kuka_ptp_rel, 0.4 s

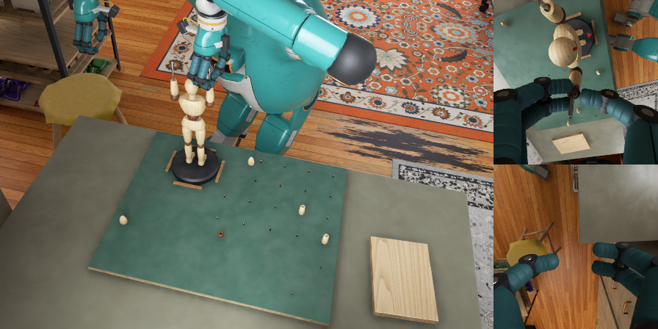R joints 139 81 -90 118 117 -90 34, 423 -198 255, 1 0 -100, 86 51 1, 35, tips 0 -27 129, 12 26 131, -12 25 131. L joints 139 79 -72 124 -56 99 -90, 361 169 316, 5 1 -100, -98 -18 -5, 7, tips 0 13 129, 12 -11 130, -12 -12 130. Torso joints 390. Base. Camera 940 777 990, -51 -42 -75, -68 73 5

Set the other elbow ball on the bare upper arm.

R: PTP_REL {A1 -0.11, A2 -0.07, A3 -0.06, A4 -0.02, A5 -0.06, A6 0.09, A7 -0.01}
R: GRIP(35.3)
L: PTP_REL {A1 3.98, A2 -2.09, A3 2.17, A4 -7.66, A5 3.55, A6 6.92, A7 -1.03}
L: GRIP(15.4)
L: SET_thumb({thumb_x 0.0, thumb_y 1.3, thumb_z -0.1})
L: SET_index({index_x 0.0, index_y -1.6, index_z -0.1})
L: SET_middle({middle_x 0.0, middle_y -0.9, middle_z 0.6})
